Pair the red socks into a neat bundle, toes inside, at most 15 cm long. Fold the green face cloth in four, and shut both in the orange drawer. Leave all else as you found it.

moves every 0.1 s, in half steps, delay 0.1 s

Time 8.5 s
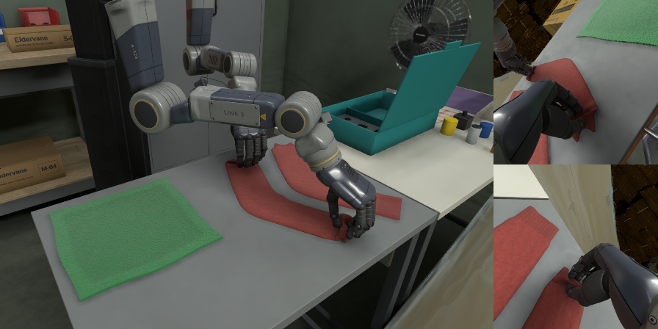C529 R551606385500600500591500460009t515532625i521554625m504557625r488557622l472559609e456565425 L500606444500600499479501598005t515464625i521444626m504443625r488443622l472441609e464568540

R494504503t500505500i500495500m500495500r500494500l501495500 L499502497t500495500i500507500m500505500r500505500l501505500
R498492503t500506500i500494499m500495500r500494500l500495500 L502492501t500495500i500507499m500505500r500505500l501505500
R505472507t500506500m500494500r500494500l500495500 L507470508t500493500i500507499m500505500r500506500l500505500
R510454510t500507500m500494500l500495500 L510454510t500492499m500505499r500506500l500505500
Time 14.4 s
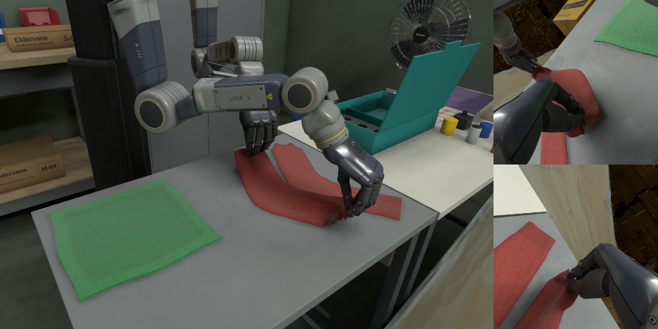C529 R553596387500600500591500460000t515540625i522551626m503548626r487547622l472549609e459565424 L505596441500600500470500595000t515459625i522448626m507448627r487453622l472451609e470568534

hold
hold
hold
R502498504 L502498505
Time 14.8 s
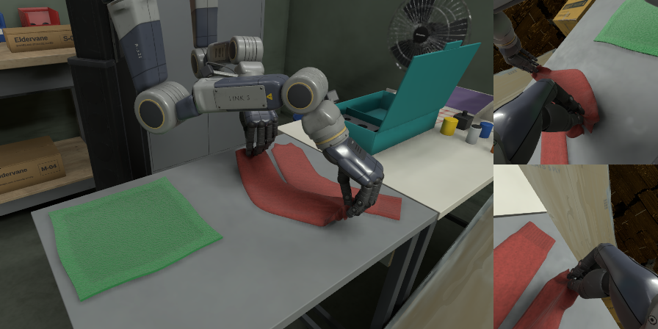C529 R553596387500600500591500460000t515540625i522551626m503548626r487547622l472549609e459565424 L505596441500600500470500595000t514458625i522448626m504448626r487453622l472451609e470568534

R521498516 L520498521500504500500
R542498531 L542498540500506500500
R563498543500502500500 L560498557500508500500
R574498551500504500500 L570498567500512500500
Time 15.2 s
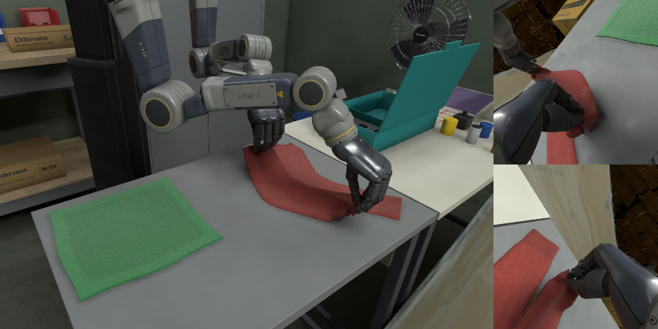C529 R562596393500600500591500459000t515540625i522551626m503548626r487547622l472549609e465563424 L513596448500600500474500597000t514458625i522448626m504448626r487453622l472451609e469568535

R574502551498504499500 L572500568500512500500
R566506546498504499500 L567506561500510500500
R547516536 L552518543
R529526526 L535530524501504498500
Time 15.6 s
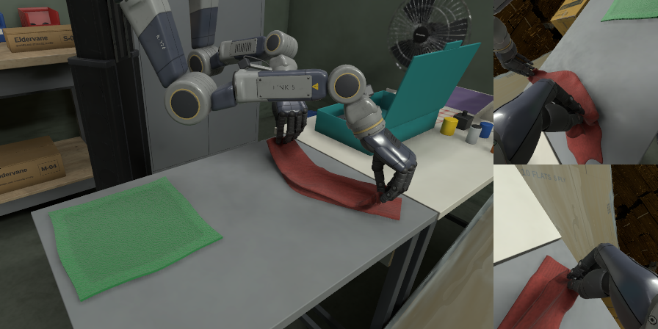C529 R576598403500600500590500457000t515540625i522551626m503548626r487547622l472549609e475558424 L528598461500600500481500598000t514458625i522448626m504448627r487453622l472451609e469568535

R515534518 L521538512
R511532513 L515538506
R503522506 L508524502
L502508501
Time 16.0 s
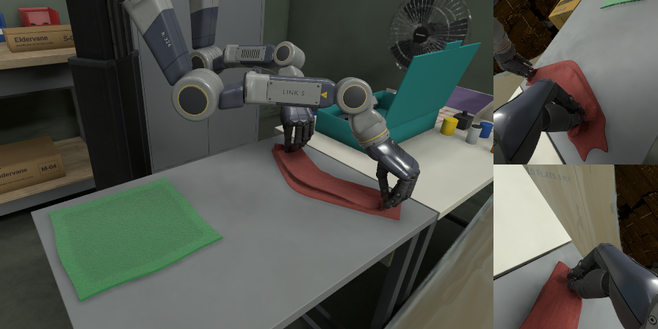C529 R579604406500600500590500457000t515540625i522551626m503548626r487547622l472549609e477557425 L531605462500600500482500598000t514458625i522448626m504448626r487453622l472451609e470568534

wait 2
R499500502
Rt506543475i496474487 Lt507457475i496524488l500499500
R503498499t504528486i498488494m501498496r499508501l498507501 L497500505t505474487i498509496m500503496r499491501l497492502
R506498497t501498498i499509500m500511499r499519501l498517502 L496500511t502505498i499490500m500484500r499481501l497481502
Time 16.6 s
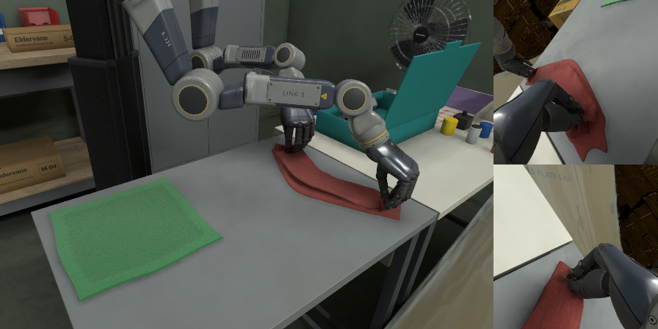C529 R579605406500600500590500457000t515540625i522551626m504548626r487547622l472549609e477557425 L531605462500600500482500598000t514458625i522448626m504448626r487453622l472450609e470568534

R507498495t500479500i500522500m500523501r500526500l500524500 L497498514t501526500i500476500m500480500r499473500l500474501
R506496497t501475500i499523500m500526501r500521500 L498498512t502531500i499476499m501477499r500481500
R506496497t500478500i499519499m501518500r501511499l501509499 L496498511t501527500i499478497r502490499l502489499
R506494497t500492500i499507499m501507499r501504499l501506499 L496494511i499492499m500493500r501493499l501493498
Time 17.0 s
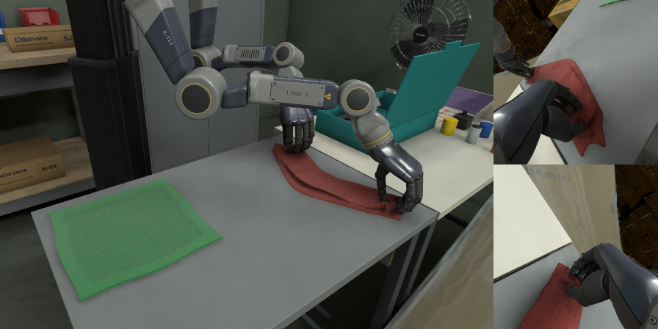C529 R581604405500600500590500457036t515521625i521572626m504573626r487574623l472573610e479556424 L531605465500600500482500598041t515480625i521425626m504425625r486426622l471425611e468568535

R502482497t500499500 L493474508i500499500
R498470496t500502500m500499500 L492458502500498500500t500502500i500503501l501497499
R492464498 L490458497500490500500t500498500r500499500
R489464499 L489464491500482500500t500496500
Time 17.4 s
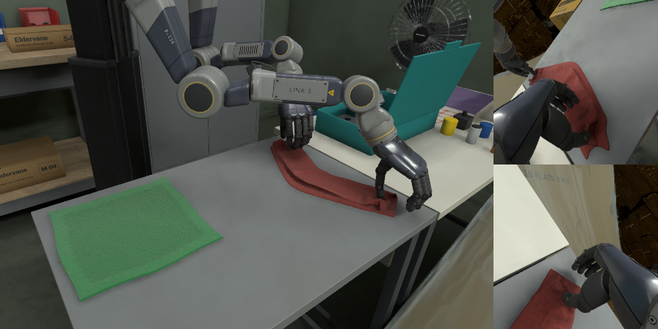C529 R582601404500600500590500457044t515517624i520575625m504576625r488576622l472577609e479556424 L530600466500600500481500598053t515489624i521421625m504421626r487421621l472419609e468568535

R482462499 L486468488500476500500
R477462501 L486470488500474500500t500498501
R478468502 L487476490500478500500
R483478502 L491482492498484499500
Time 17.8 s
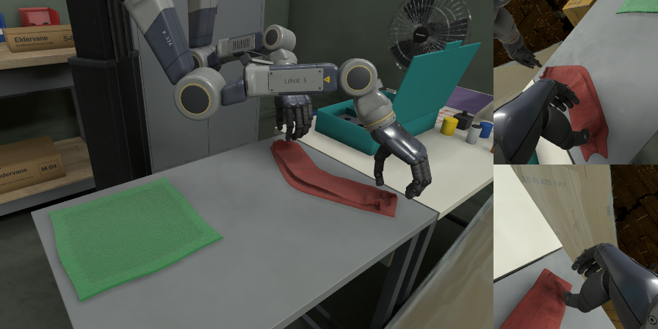C529 R578592404500600500590500457042t515518624i520575625m504575625r488576622l472578609e477557424 L527592463500600500464500593049t515485624i521422625m504421626r487421621l473419609e466568536

R490488501 L495490497498492499500
hold
hold
B499500499
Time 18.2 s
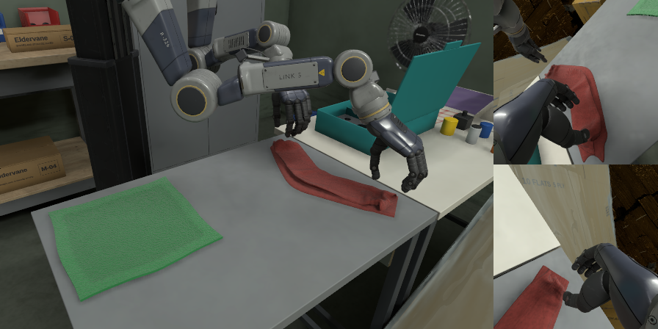C529 R576590404500600500590500457042t515518624i520575625m504575625r488576622l472578609e476557424 L527590463500600499459501591049t515485625i521422625m504421626r487421621l473419609e466568536

B495496494
B486491484
B476485473
B467479463
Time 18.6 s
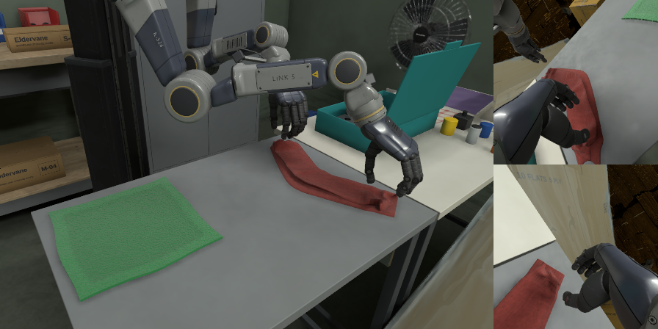C529 R567591396499600500588500453042t515518624i520575625m504575625r488576622l472578609e467558421 L520591457500600499463501593049t515485625i521422625m504421626r487421621l473419609e461568533

B460474455
B453471448
B448469442
L499498502500498500500 B445467439
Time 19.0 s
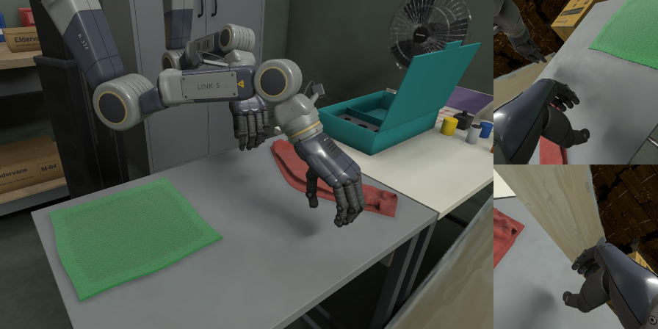C529 R528591370500600500580500440042t515518624i520575625m504575625r488576622l472578609e434558410 L491590438500600499478501597049t515485625i521422625m504421626r487421621l473419609e445568522

L499498502 B443466437
L499498502500500500500 B443466437
B445467438
R501498503 B449469443
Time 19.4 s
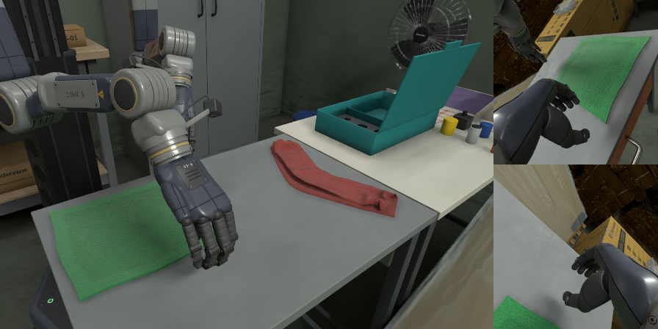C529 R482590350500600500569500427042t515518624i520575625m504575625r488576622l472578609e401558405 L456590422500600500494500600049t515485625i521422625m504421626r487421621l473419609e429568515

B454472449
B461476456
B469481464
B478486474
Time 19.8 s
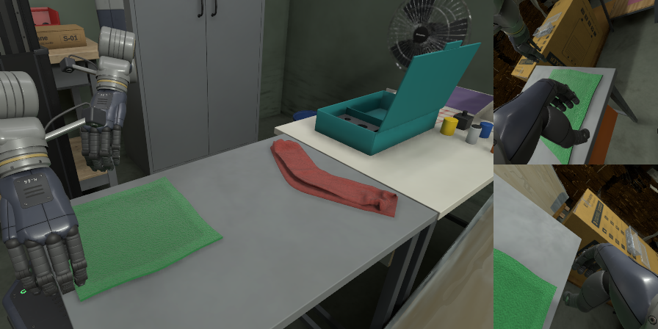C529 R435590338500600500556500417042t515518624i520575625m504575625r488576622l472578609e360557406 L422590414500600500510500600049t515485625i521422625m504421626r487421621l473419609e407568508

B487491484
hold
hold
hold
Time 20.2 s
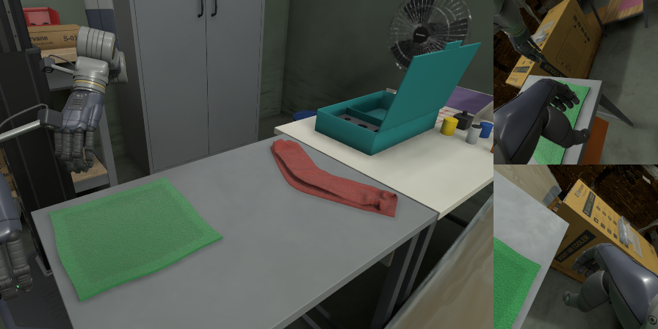C529 R427590336500600500554500416042t515518624i520575625m504575625r488576622l472578609e354557406 L416590413500600500513500599049t515485625i521422625m504421626r487421621l473419609e404568507

hold
hold
L494498503
hold
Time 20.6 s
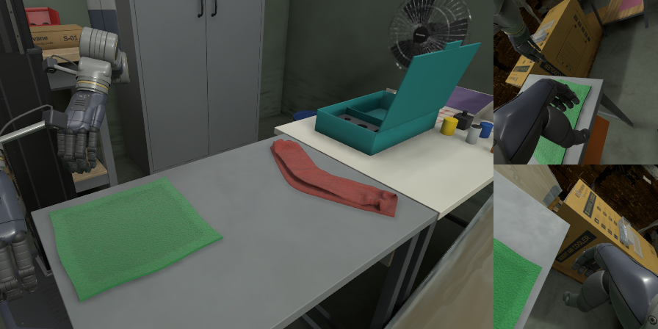C529 R428590337500600500554500416042t515518624i520575625m504575625r488576622l472578609e354557406 L417590413500600499512501599049t515485625i521422625m504421626r487421621l473419609e404568507

hold
hold
hold
R500498504500498500500t500505500i501496500m500495500r500495500l500494500 L522498515500496500500
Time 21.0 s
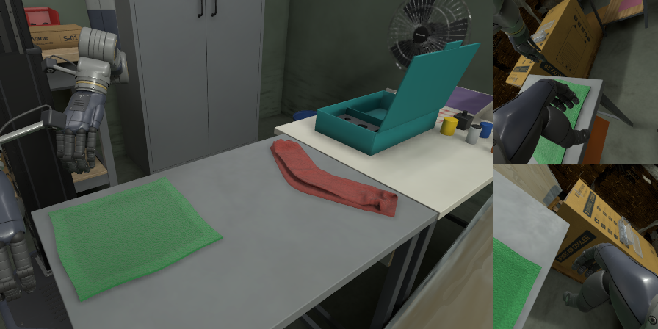C529 R428590336500600500554500416042t515518624i520575625m504575625r488576622l472578609e354557406 L417590412500600500512500599049t515485625i521422625m504421626r487421621l473419609e404568507

R502496505500496500500 L547498527500490500500
R505496507500496500500i500496500m500495500r500495500 L571498538500486500500
R508496507500496500500t500503500i500499500m500499500 L585498546500484500500
R508496509500494500500t501516497i499492499m500496499 L592498548500482500500
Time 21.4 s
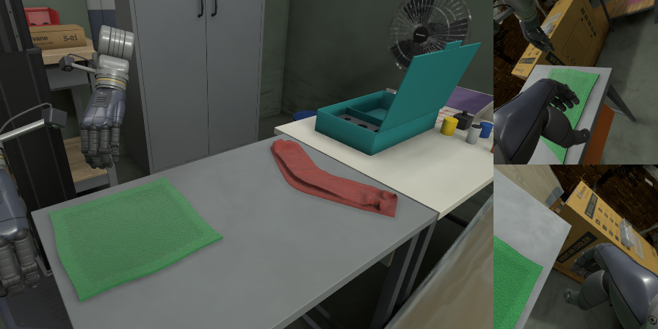C529 R429590337500600500556500417033t515523624i521571625m504570625r488570622l472572609e354557406 L428590419500600500505500600049t515485625i521422625m504421626r487421621l473419609e402568509

R508496509500492500500t500504500i500498500m500498500 L591498550500482500500
R508496509500492500500t501513497i500492499m500495499 L590498549500482500500
R508494509500492500500t499492501i500502500m500501500 L591498547501482498500
R510494510500492500500 L592498548501482498500
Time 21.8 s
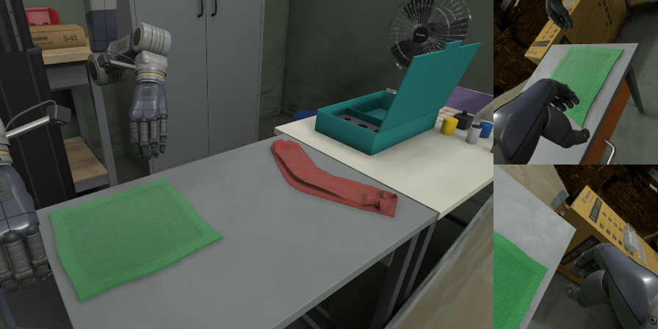C529 R431589339500600500561500421017t516534623i521565624m504566625r488570622l472572609e355557406 L451590430500600499489501599049t515485625i521422625m504421626r487421621l473419609e402568508

R510494510498490499500i500504501 L592496548500482500500
R510494510500490500500 L591498547500482500500
R510494510500492500500 L591498547501482498500
R510494510500492500500 L592498545501482498500
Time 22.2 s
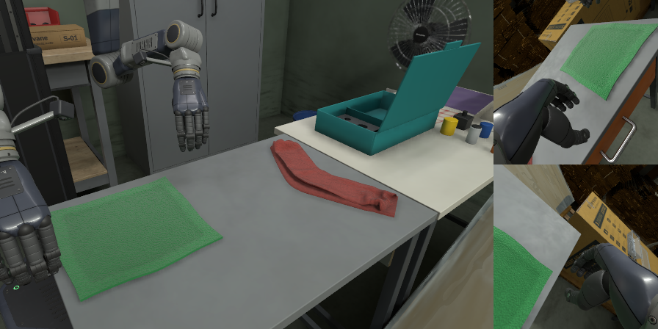C529 R434588341500600500566500425030t515524624i521569625m504569625r488570622l472572609e355557406 L471590441500600499476501597049t515485625i521422625m504421626r487421621l473419609e407568503

R510496510500490500500 L593500543500484500500
R510496510500490500500 L595502540500488500500
R509496512501492498500 L596502538501492498500
R508496509501492498500 L595502535
